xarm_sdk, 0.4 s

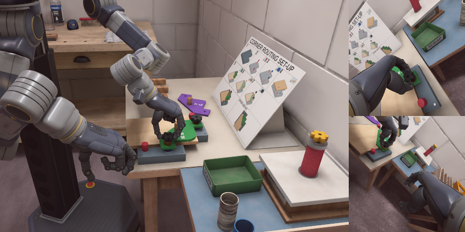R 426 -403 150, 0 0 -100, 75 66 0, 56, tips 14 12 124, 24 82 125, 6 83 125, -10 40 66, -22 39 59. L 469 -119 82, 0 0 -100, -90 -44 0, 31, tips 15 -22 124, 24 -68 126, 6 -67 126, -10 -43 56, -22 -42 51. Base. Camera 707 -834 572, -26 83 -49, 95 30 2
right.set_servo_cartesian([425.6, -402.6, 150.4, -179.8, 0.0, 131.2])
right.set_gripper_position(495)
right.move_thumb(14.5, 11.5, 124.0)
right.move_index(23.6, 82.1, 125.5)
right.move_middle(6.3, 82.7, 125.2)
right.move_ring(-10.1, 40.4, 66.2)
right.move_little(-21.7, 39.2, 59.1)
left.set_servo_cartesian([469.4, -119.1, 82.2, 179.8, -0.1, -64.0])
left.set_gripper_position(274)
left.move_thumb(15.3, -21.8, 124.3)
left.move_index(24.0, -68.4, 125.5)
left.move_middle(6.2, -67.2, 125.5)
left.move_ring(-10.0, -43.1, 55.8)
left.move_little(-22.0, -41.6, 51.1)
base.move(0.0, 0.0, 0.0)

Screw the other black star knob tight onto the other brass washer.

right.set_servo_cartesian([425.7, -402.2, 150.5, -179.7, 0.0, 131.2])
right.move_thumb(14.5, 10.9, 124.3)
right.move_index(23.5, 82.9, 125.3)
right.move_middle(5.9, 83.4, 125.7)
right.move_ring(-10.1, 40.6, 65.8)
right.move_little(-21.5, 38.9, 58.8)
left.set_servo_cartesian([469.8, -119.3, 76.3, 180.3, -0.1, -68.2])
left.set_gripper_position(139)
left.move_thumb(16.3, -32.2, 122.3)
left.move_index(22.8, -61.4, 123.8)
left.move_middle(6.3, -64.8, 124.8)
left.move_ring(-10.1, -43.4, 55.5)
left.move_little(-21.6, -41.7, 51.2)
